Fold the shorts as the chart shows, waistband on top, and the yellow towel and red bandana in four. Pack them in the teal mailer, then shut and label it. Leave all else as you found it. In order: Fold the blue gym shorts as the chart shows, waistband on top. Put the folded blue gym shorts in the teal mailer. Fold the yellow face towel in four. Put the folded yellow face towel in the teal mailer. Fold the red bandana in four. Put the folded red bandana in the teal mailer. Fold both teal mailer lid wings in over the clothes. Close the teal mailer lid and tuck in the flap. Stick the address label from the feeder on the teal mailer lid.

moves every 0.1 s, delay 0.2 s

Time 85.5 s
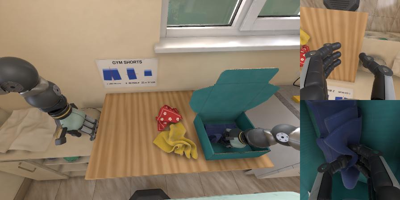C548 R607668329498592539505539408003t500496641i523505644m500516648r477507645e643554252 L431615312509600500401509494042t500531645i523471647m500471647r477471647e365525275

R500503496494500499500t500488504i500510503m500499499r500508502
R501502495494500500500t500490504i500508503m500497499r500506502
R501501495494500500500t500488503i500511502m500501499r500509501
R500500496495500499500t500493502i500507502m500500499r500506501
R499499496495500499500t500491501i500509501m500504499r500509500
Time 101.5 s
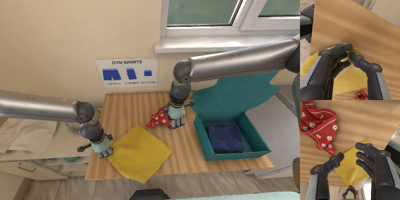C548 R525635337500600499537499407027t500477644i523521646m500522646r477521646e590531318 L442661311500600500464500593002t500507643i523497644m500487648r477496644e381548300

R471508507500493500500e466504510
R472510507499493499500
R472511507499493499500
R473513507499493500500
R474514507499493500500
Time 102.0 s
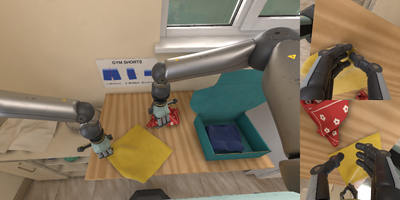C548 R509639342502600498550497413027t500477644i523521646m500522646r477521646e572533325 L442661311500600500464500593002t500507643i523497644m500487648r477496644e381548300

R475515506500493499500
R475517506500493499500
R474517507499493500500
R475519507499493500500
R477519507500493499500
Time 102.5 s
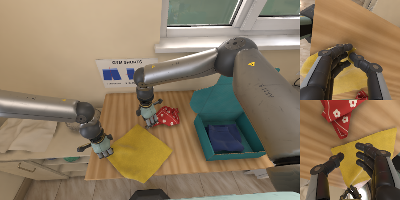C548 R494649346504600496561494421027t500477644i523521646m500522646r477521646e554540327 L442661311500600500464500593002t500507643i523497644m500487648r477496644e382548300

R477520507500493499500
R477521507500493500500
R478522506499493500500
R481521506499494500500
R489512504500496500500
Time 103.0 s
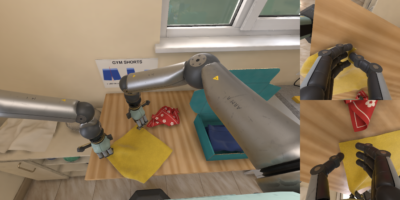C548 R481660351506600494571492430027t500477644i523521646m500522646r477521646e535549325 L442661311500600500464500593002t500507643i523497644m500487648r477496644e382548300

hold
R501499499
hold
R502500498
R503504498500501500500
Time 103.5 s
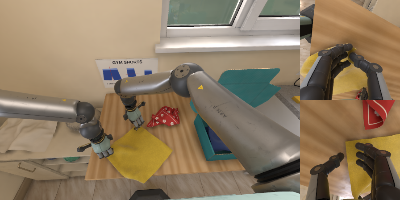C548 R476665353507600494574491434027t500477644i523521646m500522646r477521646e526555322 L442661311500600500464500593002t500507643i523497644m500487648r477496644e382548300

R505508498e502511499
R505509498501501500500e503515500
R505509498e503513499
R503507498500501500500
R502506499
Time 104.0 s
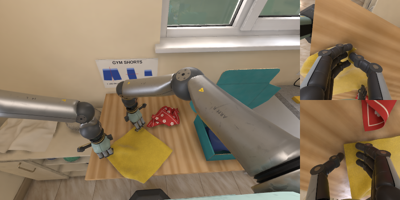C548 R478669352507600494573491433027t500477644i523521646m500522646r477521646e527558322 L442661311500600500464500593002t500507643i523497644m500487648r477496644e382548300

R501506499
R501505499t500501500i500499500m500499500r500499500
R501503498r500500501
R502503497499500499500t500504499i500497499m500497499r500498499
Rt500508498i500495499m500495499r500496499
